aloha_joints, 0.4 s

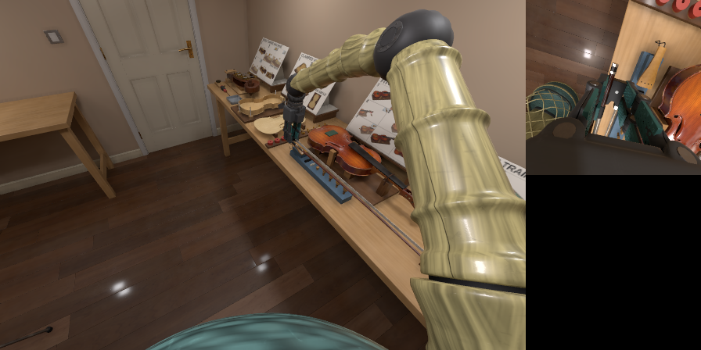R joints 118 11 20 63 -26 -60 -9, 959 -211 165, -1 1 -100, 40 -92 -1, 27. Torso joints 674. Base. Head -5 43. Camera 133 -8 706, 73 -6 -68, -9 -100 0
[2.057, 0.188, 0.356, 1.100, -0.454, -1.052, -0.164, 0.24, 0.674, 0.000, 0.000, 0.000, -0.087, 0.750]

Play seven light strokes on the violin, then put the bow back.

[1.947, 0.208, 0.357, 1.069, -0.488, -0.977, -0.195, 0.00, 0.674, 0.000, 0.000, 0.000, -0.086, 0.751]
